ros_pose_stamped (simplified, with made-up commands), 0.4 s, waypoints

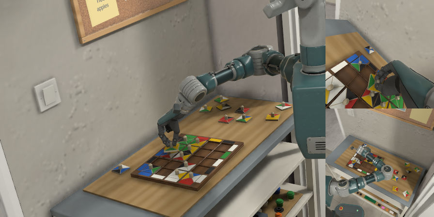R 553 -210 916, 0 1 -100, 98 -19 0, 5, tips 15 38 125, 25 57 126, 6 58 125, -10 41 58, -22 41 52. Base. Camera 43 1323 1691, 30 -88 -37, -95 -26 -16
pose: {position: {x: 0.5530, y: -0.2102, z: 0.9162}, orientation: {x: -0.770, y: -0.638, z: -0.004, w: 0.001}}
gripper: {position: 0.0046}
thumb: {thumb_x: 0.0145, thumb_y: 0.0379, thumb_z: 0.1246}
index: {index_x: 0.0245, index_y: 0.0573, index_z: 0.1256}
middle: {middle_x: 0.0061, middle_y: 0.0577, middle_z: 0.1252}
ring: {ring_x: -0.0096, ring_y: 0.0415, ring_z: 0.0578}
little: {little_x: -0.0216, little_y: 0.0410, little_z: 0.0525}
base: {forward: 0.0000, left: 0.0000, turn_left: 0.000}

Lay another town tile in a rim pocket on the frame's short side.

pose: {position: {x: 0.4622, y: -0.2840, z: 0.9128}, orientation: {x: -0.872, y: -0.489, z: 0.002, w: 0.004}}
gripper: {position: 0.0000}
thumb: {thumb_x: 0.0155, thumb_y: 0.0476, thumb_z: 0.1216}
index: {index_x: 0.0231, index_y: 0.0516, index_z: 0.1237}
middle: {middle_x: 0.0060, middle_y: 0.0546, middle_z: 0.1240}
ring: {ring_x: -0.0098, ring_y: 0.0410, ring_z: 0.0580}
little: {little_x: -0.0213, little_y: 0.0411, little_z: 0.0524}
base: {forward: -0.0002, left: 0.0000, turn_left: 0.000}
